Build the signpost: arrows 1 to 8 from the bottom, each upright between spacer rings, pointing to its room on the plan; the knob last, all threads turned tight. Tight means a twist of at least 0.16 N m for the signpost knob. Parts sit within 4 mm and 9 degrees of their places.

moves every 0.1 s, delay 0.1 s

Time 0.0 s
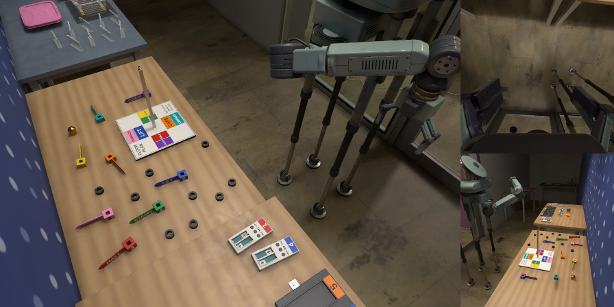C550 R617656397500600500441500581120e540622435

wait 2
R501501501501501499500
R504503502501501497500e497500502
R506505504502502494500e495500504
R508506506503503492500e493500505
R511506508505505490500e491502506
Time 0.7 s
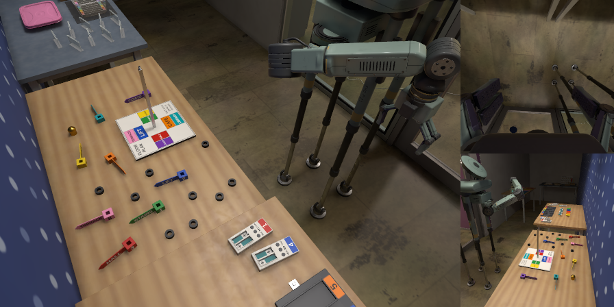C550 R619657398505600502443502582120e539622436

R514506509506507488500e490502507
R516506510507508486500e488502509
R519504511508510483500e486502511
R521502511510512481500e484503513
R522499511512515479500e483502515
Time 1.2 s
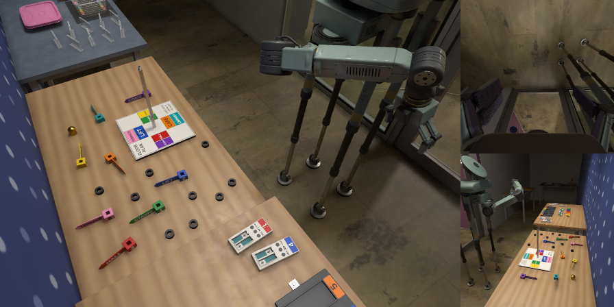C550 R627660403530595510456504590120e534623440

R523495509513517478500e481504516
R522490506515520476500e480504518
R521486502516522475500e480505520
R518482495518526474500e479504523
R514477488520529474500e479505524
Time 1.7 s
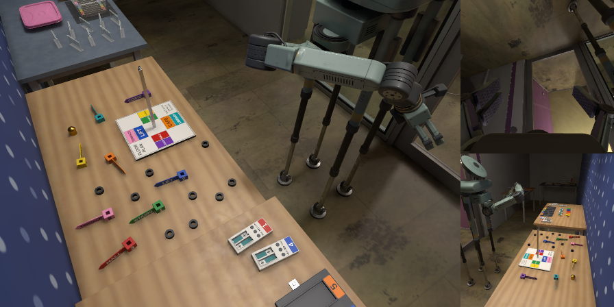C550 R638656406568572514488492599120e525624449

R507475479522532473500e479505526
R498474470523534472500e479506528
R487476461524537472500e480506530
R475480454525539472500e481506531
R462487449527541473500e482506532
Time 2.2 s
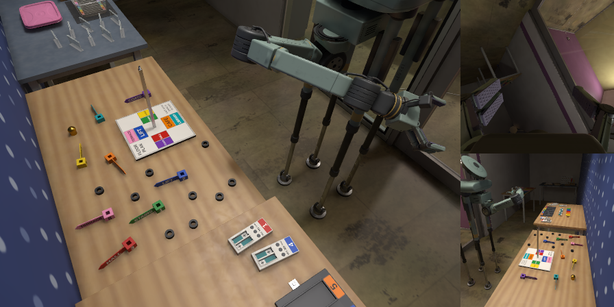C550 R637644392594531485530451582120e515626462

R448496446527543474500e483506533
R434507448528544475500e485505534
R420519453529546475500
R409530462529547476500
R401540474529548476500e490506537
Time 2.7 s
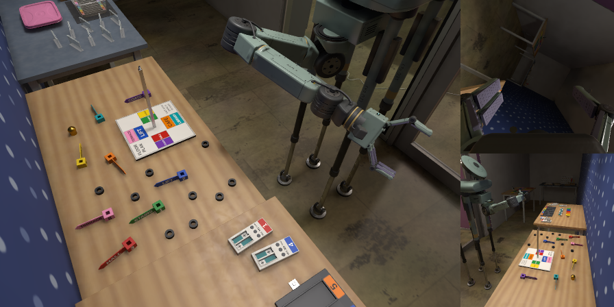C550 R606646367569514428536408517120e508628479

R397549488530548477500e491507537
R396557506531548477500e493507537
R397563524531549477500e495504539
R404562540530548477500e497505538
R419553548527544476500e499505536
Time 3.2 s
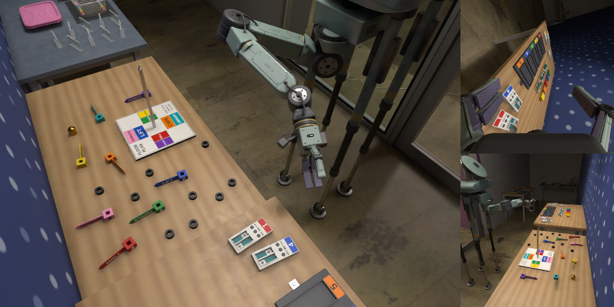C550 R554673369507543410481412457120e504631499

R437538549523539475500e500505533
R453522543517533474500e502505528
R467508534512528475500e501505525
R476500527508524476500e502505522
R483495524506522476500e502507521
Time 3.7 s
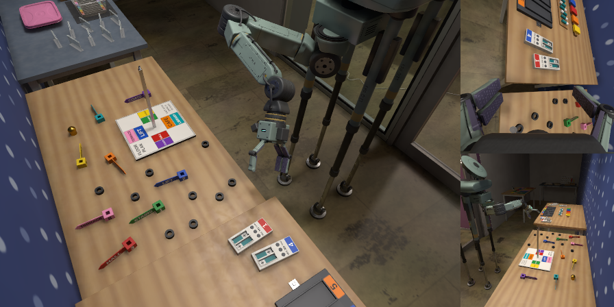C550 R527688392485572432422449463120e504635516

R487493522504519477500
R491492520504516480500
R494492517503514483500
R496492515503512485500
R497493513502509487500
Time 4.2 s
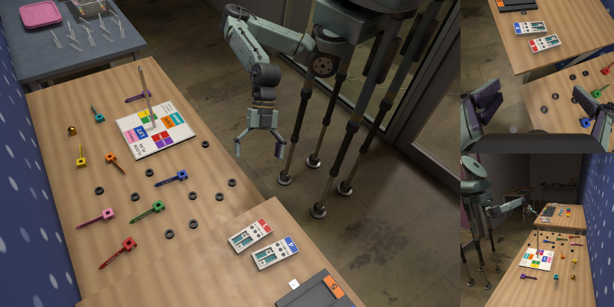C550 R522684402494580440402484488120e505639526

R498495510502507489500
R499496507501505492500
R500497505501504494500
R500498503
hold
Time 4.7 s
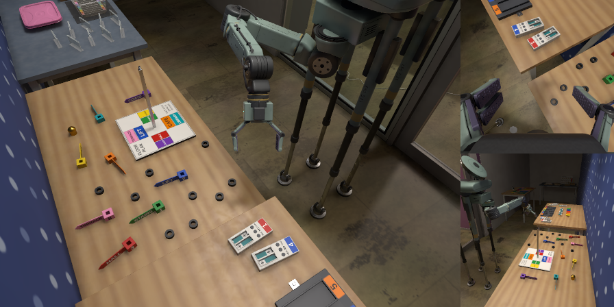C550 R522682407501582443400500499120e506641531

hold
R498505501500500500460
R495511502500500500460
R490522504500500500460e500510507
R486532506500500500460e500516510
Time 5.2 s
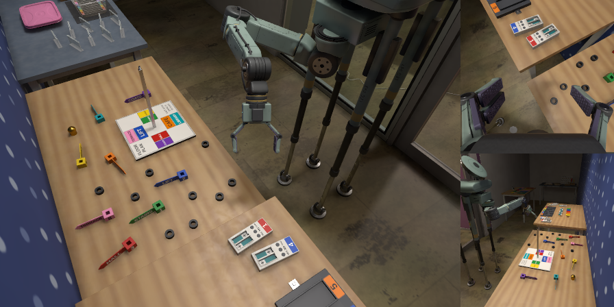C550 R520685407501582443400500499112e506642531

R481542508500500500460e500524512
R477549510500500500460e501529513
R475552510500500500460e502529513
R476552511500500500464e503530511
R479546509e502527508
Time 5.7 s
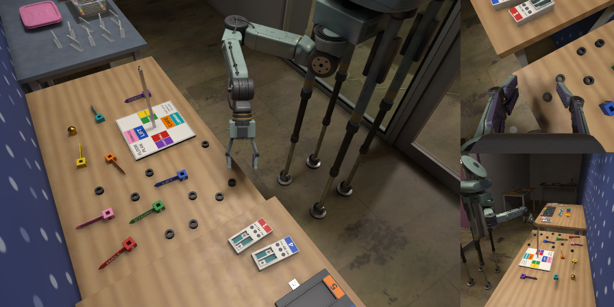C550 R510708412501582443400500498067e506654537

R483540508
R488528505500500501500
R493519503
R496510501
R498505500
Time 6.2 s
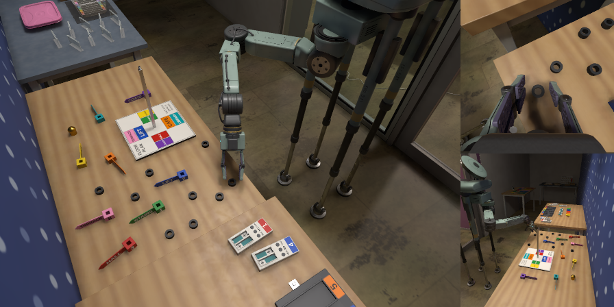C550 R503724415501582442400500498045e508665540

hold
R500501500
hold
hold
hold
R500503500
